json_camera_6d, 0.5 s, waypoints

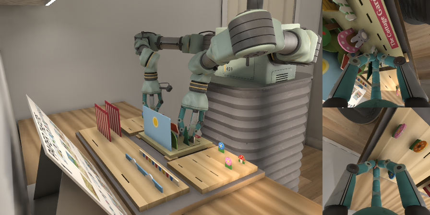R -38 20 1184, 5 96 28, -86 18 -47, 9, tips 0 -11 147, 11 7 147, -11 7 147. L 96 91 895, -17 97 16, 84 6 53, 3, tips 0 10 147, 7 -6 146, -7 -5 147. Base. Camera 408, -4 -96 -28
{"right": {"position": [-0.038, 0.020, 1.184], "rotation": [0.506, 0.223, -0.833, -0.862, 0.182, -0.474], "gripper": 0.009, "thumb": [0.000, -0.011, 0.147], "index": [0.011, 0.007, 0.147], "middle": [-0.011, 0.007, 0.147]}, "left": {"position": [0.096, 0.091, 0.895], "rotation": [-0.509, -0.226, 0.831, 0.843, 0.064, 0.534], "gripper": 0.003, "thumb": [0.000, 0.010, 0.147], "index": [0.007, -0.006, 0.146], "middle": [-0.007, -0.005, 0.147]}, "base": [0.000, 0.000, 0.000]}

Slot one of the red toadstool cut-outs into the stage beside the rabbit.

{"right": {"position": [-0.039, 0.004, 1.179], "rotation": [0.506, 0.223, -0.833, -0.862, 0.182, -0.474], "gripper": 0.000, "thumb": [0.000, -0.004, 0.144], "index": [0.004, 0.002, 0.143], "middle": [-0.004, 0.002, 0.143]}, "left": {"position": [0.096, 0.075, 0.890], "rotation": [-0.509, -0.227, 0.831, 0.843, 0.064, 0.534], "gripper": 0.014, "thumb": [0.000, 0.016, 0.147], "index": [0.012, -0.008, 0.146], "middle": [-0.011, -0.008, 0.147]}, "base": [0.000, 0.000, 0.000]}
